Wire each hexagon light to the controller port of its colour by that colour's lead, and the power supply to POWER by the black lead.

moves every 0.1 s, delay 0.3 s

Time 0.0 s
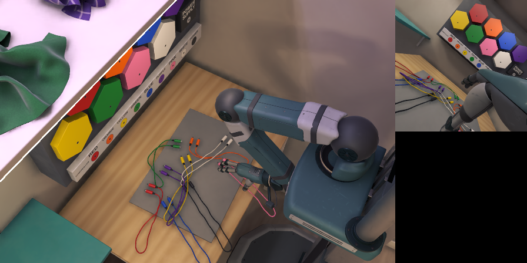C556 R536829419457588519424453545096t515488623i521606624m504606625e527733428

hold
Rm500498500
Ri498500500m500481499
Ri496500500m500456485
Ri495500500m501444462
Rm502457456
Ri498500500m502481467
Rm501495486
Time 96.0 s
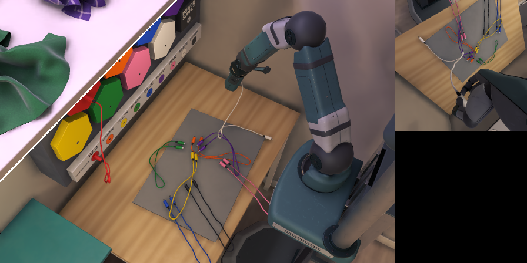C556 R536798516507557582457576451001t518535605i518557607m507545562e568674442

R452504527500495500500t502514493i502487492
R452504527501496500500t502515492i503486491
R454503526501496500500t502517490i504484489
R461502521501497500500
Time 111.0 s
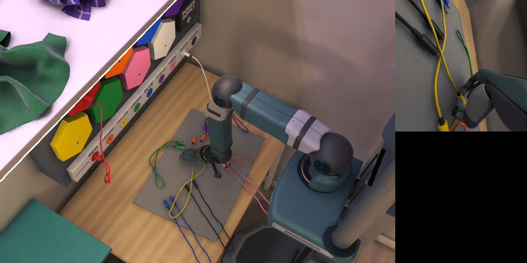C556 R499872466502587550400500504002t518534606i518558607m506543569e525736443

R514474492t501510495i502490494m500500497
R520467488500500499500t500508496i501492495m500500497
R522462485500499498500t501509495i502491494m500500497
R517458481502494496500t501511494i503489493
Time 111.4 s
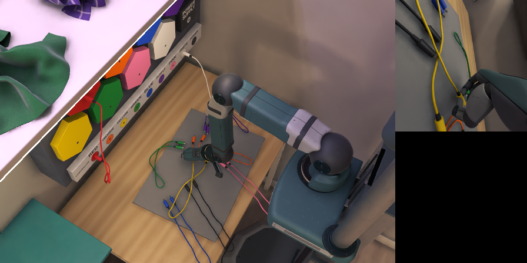C556 R501868464502587550400500504001t518535606i518558608m506544567e525733443

R507454477504487491500t501513493i503487492m500501498
R497453475505481487500t501514492i502485490
R490453473506476485500t502516492i500484489m500501499
R486454472507474484500t502516491i503483489
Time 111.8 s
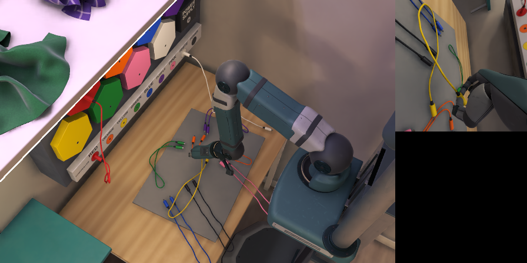C556 R508853458502586551400503500000t518535605i520558608m506544564e527717441

R485454472507472484500
R484453472507472484500i503483488
R484453471506472485500
R483454472506472486500
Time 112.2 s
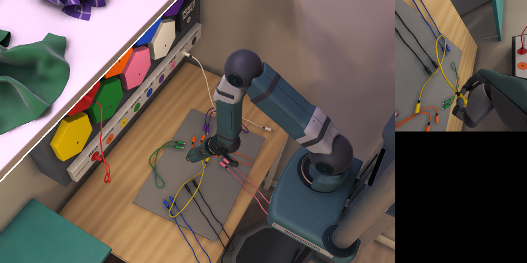C556 R504830446500579561410527465000t518536605i519557608m506545563e531693427

R480454474506471487500
R473458481506474488500
R462467493504480490500
R452477506503487492500
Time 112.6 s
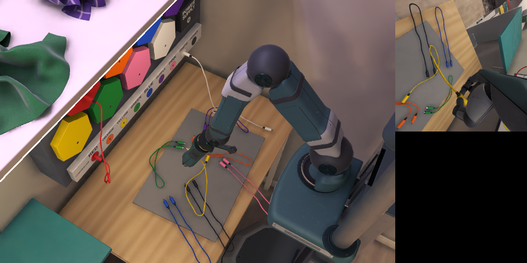C556 R498813436491574566435546440000t518536605i519557608m506545563e543674412

R448489518
R449499525
R451503528500502500500
R451503528500503500500
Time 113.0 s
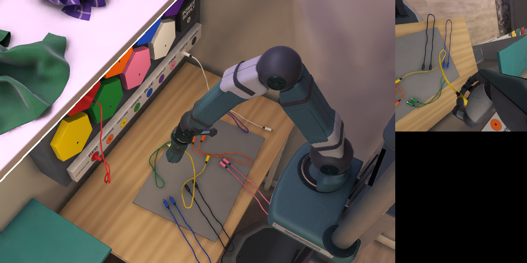C556 R480797433481572567465559427000t517536605i519557608m506545563e548669406

R452503529500503501500
R455504527500502501500
R464503521500501501500
R475502515500501501500
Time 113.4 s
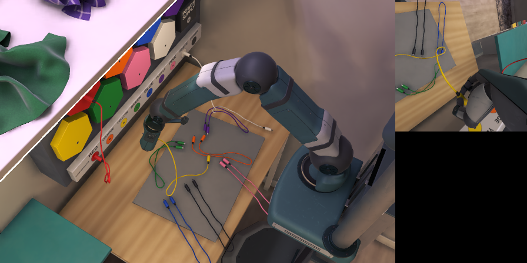C556 R459798445484572568463559428000t517536605i519557608m506545563e536679411

R488500507
R498500502t503515492
Rt502511495i502487491m500500499
Rt502507498i501490494m500501498
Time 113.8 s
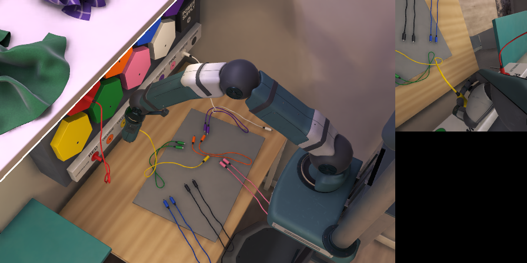C556 R445800453486572568461559429000t517536605i519557608m506545563e528690415

Rt501505498i501492494m500500499
Ri502492495
hold
hold
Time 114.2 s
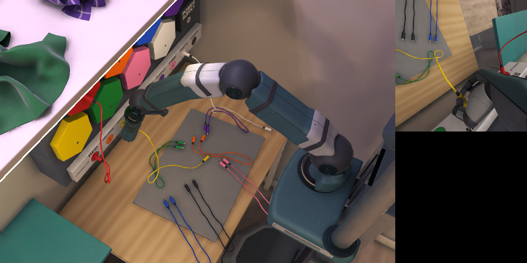C556 R445800453485572568461559429001t518535606i518557608m506546562e528691416

R498500502500503503500
R497500503499505505500
R498500503500504503500
R499500502
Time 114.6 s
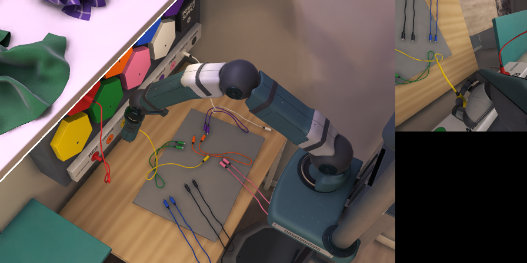C556 R445800453485572568460559430001t519535606i520557607m506545562e528691416

R498500501500500500500
R497500501
R497500502
R497499503t500508497i500491494m500500501
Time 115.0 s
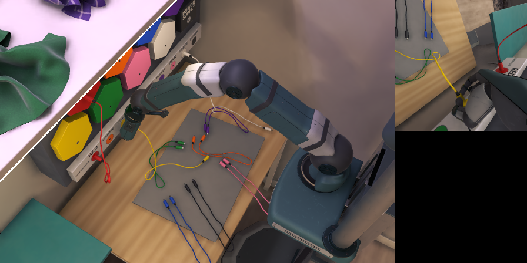C556 R444800454486571569455557431001t519535606i520557607m506545562e528691416

R497500502t500510496i501489493
R497501500t500512495i502488492
Rt500510495i502489493
R499498500t499506498i501492495m500500499
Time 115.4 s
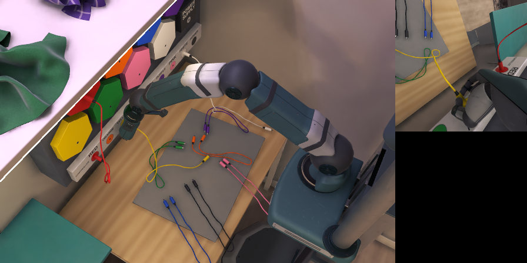C556 R443799455486571569455557431001t519535606i519557607m506545562e527692416

R499497500
R498496499
R498496498m500500501
R498496499
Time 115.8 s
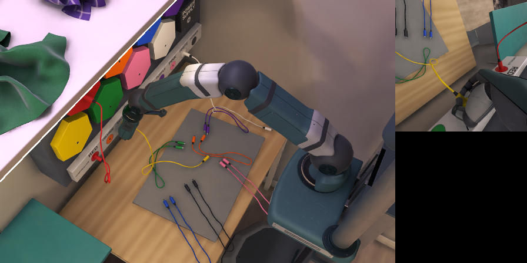C556 R442799455486571569455557431001t519535606i519557607m506545562e527692416

hold
hold
hold
hold
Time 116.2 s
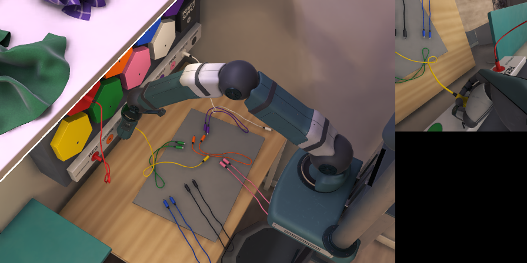C556 R442798454485571568455557431001t518535606i519557607m506545563e527692416

hold
R500500500
hold
hold
